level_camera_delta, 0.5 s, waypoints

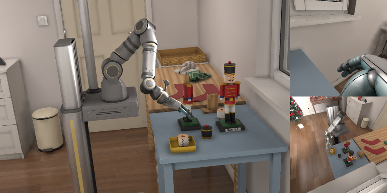R 136 641 1609, 52 78 35, 53 2 -85, 75, tips 13 -4 105, 18 84 106, 3 83 106. Base. Camera 822, -2 32 95, 100 8 0

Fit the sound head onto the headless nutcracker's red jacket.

R549393541493514510499t500500500i500500500m500500500 B500500500
